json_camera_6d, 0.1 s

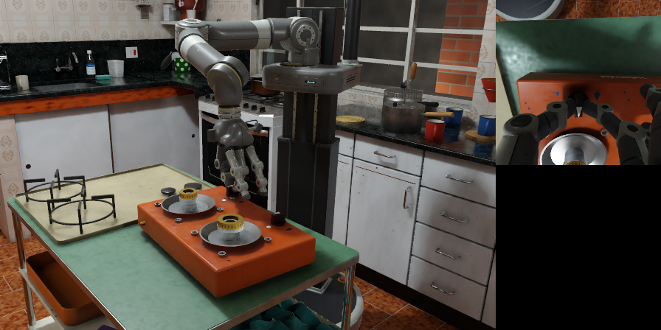R -40 48 1245, 3 97 25, 56 18 -81, 5, tips 0 -14 175, 30 96 176, 0 14 177, -30 108 171. Base. Camera 545, 1 -95 -31
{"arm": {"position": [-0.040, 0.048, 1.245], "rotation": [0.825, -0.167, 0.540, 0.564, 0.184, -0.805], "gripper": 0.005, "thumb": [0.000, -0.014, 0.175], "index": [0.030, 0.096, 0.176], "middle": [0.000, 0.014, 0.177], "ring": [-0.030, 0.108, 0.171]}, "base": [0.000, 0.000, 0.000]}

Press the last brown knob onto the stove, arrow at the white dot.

{"arm": {"position": [-0.041, 0.057, 1.247], "rotation": [0.825, -0.166, 0.540, 0.564, 0.183, -0.805], "gripper": 0.000, "thumb": [0.000, 0.006, 0.165], "index": [0.030, 0.095, 0.176], "middle": [0.000, -0.019, 0.159], "ring": [-0.030, 0.108, 0.170]}, "base": [0.000, 0.000, 0.000]}
